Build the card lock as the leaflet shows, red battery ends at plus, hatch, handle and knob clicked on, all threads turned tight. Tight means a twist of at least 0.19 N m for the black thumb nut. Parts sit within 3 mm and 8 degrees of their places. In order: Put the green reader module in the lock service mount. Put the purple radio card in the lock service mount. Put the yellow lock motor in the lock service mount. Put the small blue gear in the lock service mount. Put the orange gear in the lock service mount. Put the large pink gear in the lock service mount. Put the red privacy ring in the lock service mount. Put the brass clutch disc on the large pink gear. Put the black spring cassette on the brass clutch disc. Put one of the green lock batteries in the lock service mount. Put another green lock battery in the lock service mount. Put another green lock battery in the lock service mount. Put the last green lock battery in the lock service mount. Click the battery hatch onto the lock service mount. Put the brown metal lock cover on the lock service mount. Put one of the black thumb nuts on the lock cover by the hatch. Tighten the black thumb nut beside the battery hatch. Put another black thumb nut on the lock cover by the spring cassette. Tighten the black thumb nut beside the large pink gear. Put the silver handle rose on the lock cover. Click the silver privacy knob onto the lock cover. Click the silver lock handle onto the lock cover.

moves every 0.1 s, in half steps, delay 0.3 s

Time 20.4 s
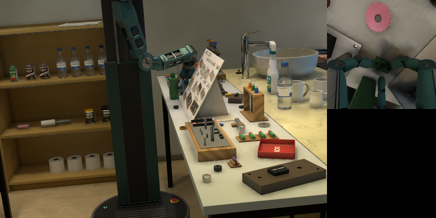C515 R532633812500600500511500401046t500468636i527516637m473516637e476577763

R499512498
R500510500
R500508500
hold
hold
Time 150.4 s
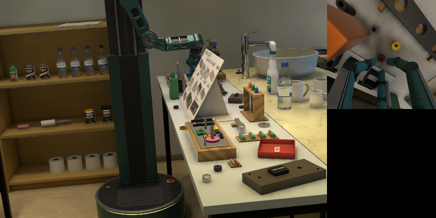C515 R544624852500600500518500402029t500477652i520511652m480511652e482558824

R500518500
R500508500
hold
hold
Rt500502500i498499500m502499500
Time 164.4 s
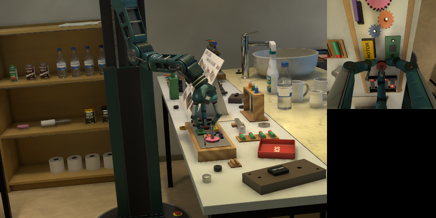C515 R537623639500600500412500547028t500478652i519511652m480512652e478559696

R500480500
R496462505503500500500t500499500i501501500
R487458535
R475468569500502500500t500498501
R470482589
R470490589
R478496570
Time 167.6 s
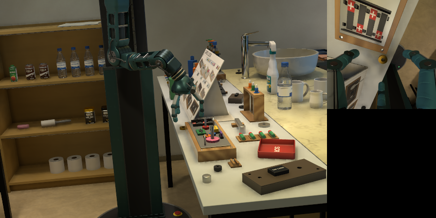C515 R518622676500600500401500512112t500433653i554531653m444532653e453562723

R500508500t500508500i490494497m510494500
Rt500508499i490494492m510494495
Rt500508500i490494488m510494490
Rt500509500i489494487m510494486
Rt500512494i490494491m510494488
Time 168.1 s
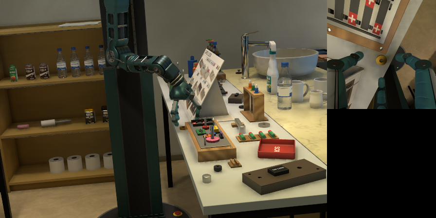C515 R517627677500600500400500509081t500445653i539522651m459524653e452562724

Rt500512490i497498496m509495493
Rt500511487i498499499m503498498
Rt500512490i497499500m503498500
Rt500510494m502499500
Rt500504499i499499499m502499499
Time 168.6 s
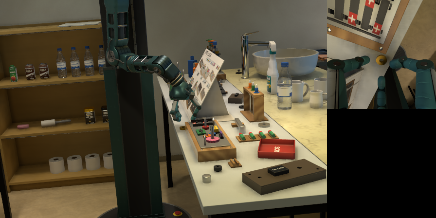C515 R517627677500600500400500509047t500462645i525515637m475514637e452562724

Rt500496503i496498498m505497498
Rt500495500i499500500m501500500
Rt500501498
hold
hold
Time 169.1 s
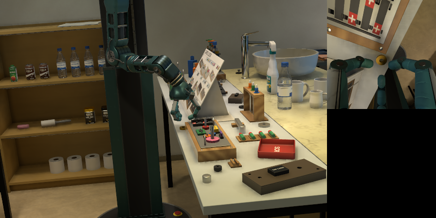C515 R517627677500600500400500509036t500469639i522512636m479512636e452562724

Rt500502499
Rt500503500
hold
hold
hold
R501520502
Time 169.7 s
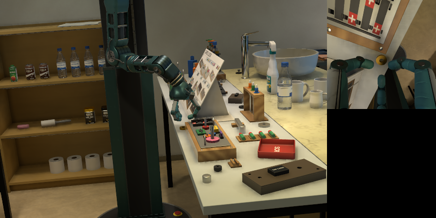C515 R517627677500600500400500509035t500473636i522513636m478513636e452562724

R501540502
R501546502
R503538500502498499500
R501528502
R500518500500500500500
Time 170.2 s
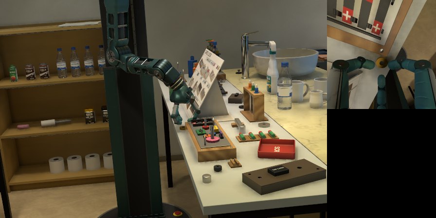C515 R517633678500600500400500509034t500474637i522513636m478513636e452562724

R500508500
hold
hold
Rt500503500i498499500m502499500
Rt500505500i496498500m504498500
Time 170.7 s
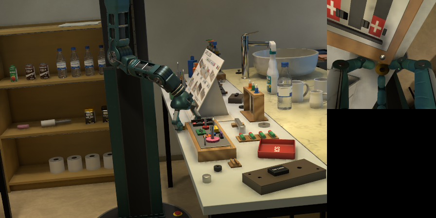C515 R517638678500600500400500508034t500474637i522513636m478513636e453562723

Ri496498500m504497500
Rt500504500i496497500m504497500
Rt500500499i498499499m502499499
Rt500502497i495497496m505497496
Rt500505496i492495494m508495494
hold
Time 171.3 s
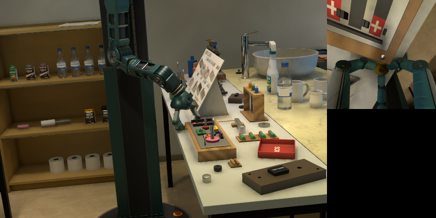C515 R518638678500600500400500508027t500479637i519511637m481511637e453562723

hold
hold
R500476500
R500448497
R503422485500502500500
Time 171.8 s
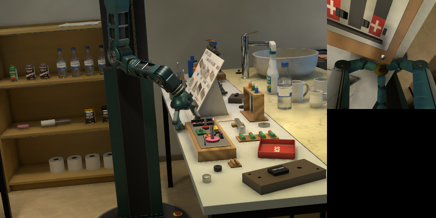C515 R517638678500600500400500508025t500479636i518511636m482511636e453562723

R508410471500504500500
R517414444500508500500
R526426422500512500500
R531432408500514500500
R529434407501512502500
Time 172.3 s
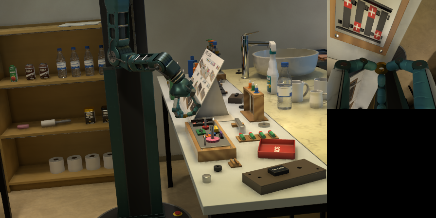C515 R518621674500600500401500510025t500479636i518510636m482511636e454562723

R529434407500512500500
R528434408498514501500t500503498i496497497m505497497
R529434410498514501500
R529434410500512500500
R529434407500512500500
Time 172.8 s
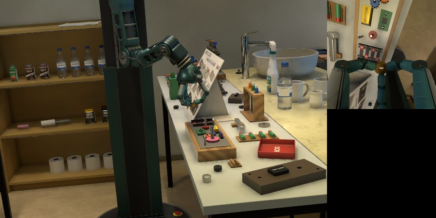C515 R526604651501600500402501522025t500479636i518510636m482510636e467562707

R529432407500514500500
R529432407498514501500
R528434411497512500500
R527438417499512498500
R525442421500512500500t500504498i495496497m506496496
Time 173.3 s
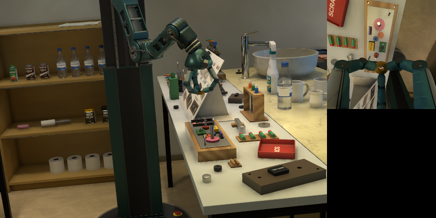C515 R533587627500600501406500533025t500479636i518510635m482510636e481555686

R520454437500510500500i494496496m507495495
R514466456t500505497i493495496m507495495
R508480474499504498500i494495496m507495496
R505486484i494495496m507495496
Rt500504498i495496497m505495497
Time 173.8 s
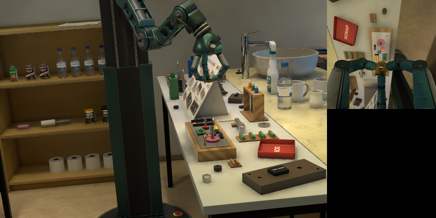C515 R539573608500600501409500542025t500479636i518510635m482510636e490541668

Rt500503498i496497497m504496497
Ri496497498m504496497
Ri496497498m504496497
Ri496496498m504496497
R500506500i496496497m504496497e500506500
R500516500i496496497m504496497e502518499
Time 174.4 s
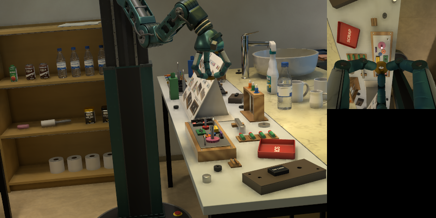C515 R540571605501600500410501543025t500478636i518510636m482510636e492538665

R500530500i496496497m504496497e502532499
R500542500i496496497m504496497e500542500
R500552500i496496497m504496497e500546503
R500556500i497496497m504496497e498546504
R500546500i497496497m504496497e500542500
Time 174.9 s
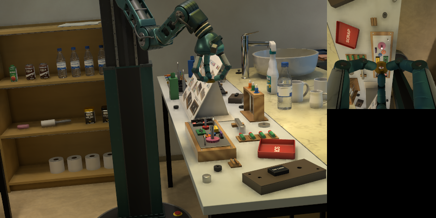C515 R540574605501600500410501543025t500479636i518510636m482510636e492541665

R498540501i497496497m504496497e500542500
R500540500i497496497m504496496e500542500
R500540500i497496497m504496496e500542500
R500542500i497496498m504496497e502542499
R500542500i497496497m504496497e500542500
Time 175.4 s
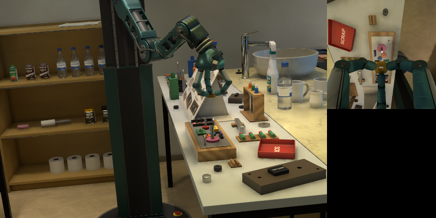C515 R540587605501600500410500543025t500479636i518510636m482510636e491553665

R500542500i497496497m504495497e500542500
R500540500i497496497m504495497e500542500
R500538500i497496498m504495497e502542499
R500542500i497496498m504495497e500544500
R500544500i497496498m504495497e500544500
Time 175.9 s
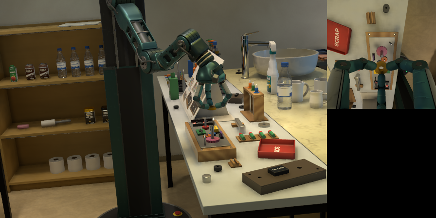C515 R540598605501600500410500543025t500479636i518510635m482510635e491564665

R498542501i497496497m504495497e500544500
R498534501i497496497m504495497e502540499
R500522500i497496498m504495498e502532496
Ri497496498m504495497
Ri497496498m504495497
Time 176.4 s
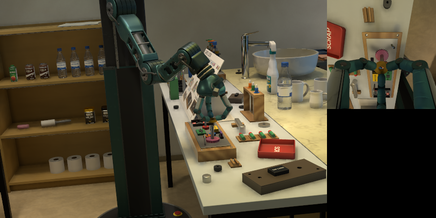C515 R540609605501600500410501543025t500479636i518510636m482510635e491575665

Ri497496498m503495497
R498502501i497496498m503495497
Ri497496498m503495497
Ri497496498m503495497
R500502500i497496498m503495497
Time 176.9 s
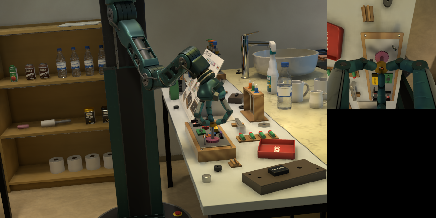C515 R540611605501600500410501543025t500479636i518510636m482510636e492579664

R501502502501500502500i497496498m503495497
Ri497496498m503495497
Ri497496498m503495497
Ri497496497m503495497
Ri497496497m503495497
Ri497496498m503495497
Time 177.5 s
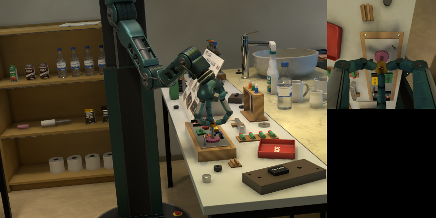C515 R540612605500600501410500543025t500479636i518510636m482510636e492579664

Rt500504498i497496498m503495497
Ri497496498m503495497
Ri497496498m503495497
Ri497496498m503495497
Ri497496498m503495497
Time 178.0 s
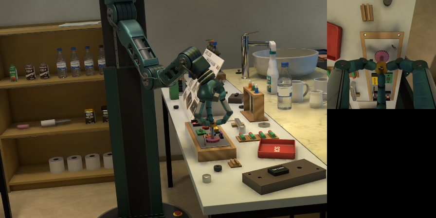C515 R540612605500600501410500543025t500479636i518510636m482510636e492579664

Ri498496498m503495497
R497500500497500500500i498496497m503495497
R496502498i498496497m503495497
R499506498i498496498m503495497
R499508498i498496498m503495497
R500510500i498496498m503495497
R500512500i498496498m503495497
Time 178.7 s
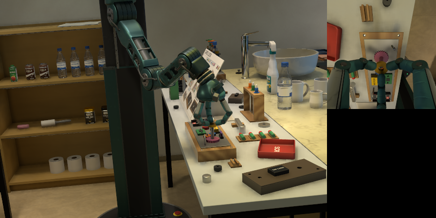C515 R539612605500600499410500543025t500479636i518510635m482510636e491579665

R500512500i498496498m503495497
R500512500i498496498m503495497
R500512500i498496498m503495497
R500512500i498496498m503495497
R500512500i498496498m503495497
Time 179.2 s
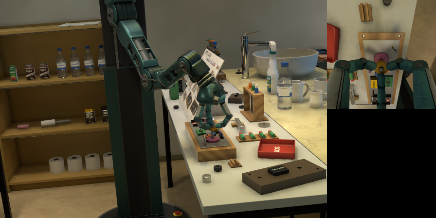C515 R539615604500600499410500543025t500479636i518510636m482510636e491580665

R500512500i498496498m503495497
R500512500i498496498m503495497
R498510501i498496498m503495497
R498510501i498496498m503495497
R500510500i498495498m503495497
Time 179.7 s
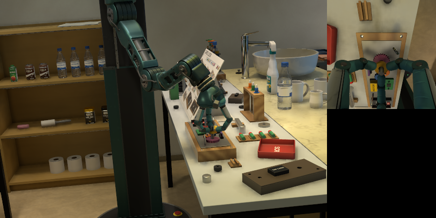C515 R539618604500600499410500543025t500479636i518510636m482510636e491581666

R500512500i498495498m503495497
R500512500i498495498m503495497
R500512500i498495498m503495497
R500510500i498495498m503495497
R500512500i498495498m503495497
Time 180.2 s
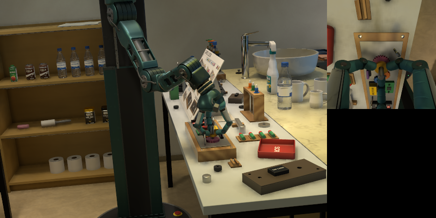C515 R539621605500600499410500543025t500479636i518510636m482510636e490581667

R500510500i498495498m503495497
R500506500i498495498m503495497
Ri498495498m503495497
Ri498495498m503495497
Rt500505497i497495497m504494496
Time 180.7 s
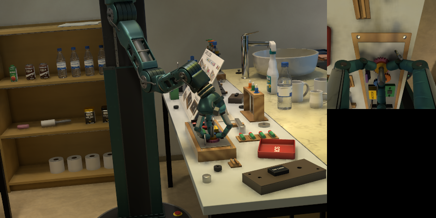C515 R539624604500600499410501543025t500479636i518510636m482510636e490582667

Rt500503498i498496498m503496498
Rt500501499i499499499m501499499
Rt500499500i501500500m499500500
Rt500498500i501501500m499501500
Rt500497500i502501500m498501500
Rt500497500i503502500m497502500
Rt500497500
Ri502501501m498501501
Ri502501501m498501501
